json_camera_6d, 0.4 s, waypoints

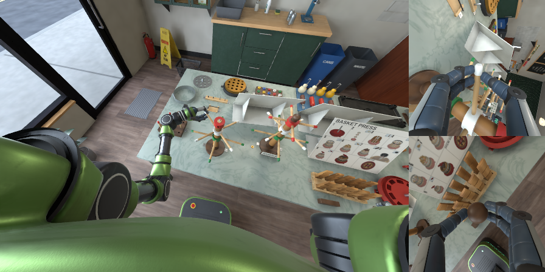R 787 330 599, 29 2 96, 41 90 -14, 28, tips 0 -23 145, 12 22 146, -12 22 146. L 10 -136 849, 78 -8 62, 44 -63 -63, 8, tips 0 14 145, 12 -11 147, -12 -10 147. Base. Camera 898, 0 -50 -86
{"right": {"position": [0.787, 0.330, 0.599], "rotation": [0.868, -0.429, -0.251, 0.406, 0.903, -0.141], "gripper": 0.028, "thumb": [0.000, -0.023, 0.145], "index": [0.012, 0.022, 0.146], "middle": [-0.012, 0.022, 0.146]}, "left": {"position": [0.010, -0.136, 0.849], "rotation": [-0.443, -0.770, 0.459, 0.445, -0.634, -0.633], "gripper": 0.008, "thumb": [0.000, 0.014, 0.145], "index": [0.012, -0.011, 0.147], "middle": [-0.012, -0.010, 0.147]}, "base": [0.000, 0.000, 0.000]}

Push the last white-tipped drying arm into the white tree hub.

{"right": {"position": [0.787, 0.330, 0.598], "rotation": [0.868, -0.429, -0.251, 0.406, 0.903, -0.140], "gripper": 0.013, "thumb": [0.000, -0.004, 0.138], "index": [0.012, 0.006, 0.141], "middle": [-0.012, 0.006, 0.141]}, "left": {"position": [0.014, -0.128, 0.846], "rotation": [-0.444, -0.770, 0.459, 0.445, -0.634, -0.633], "gripper": 0.000, "thumb": [0.000, 0.006, 0.142], "index": [0.012, -0.003, 0.144], "middle": [-0.012, -0.003, 0.144]}, "base": [0.000, 0.000, 0.000]}
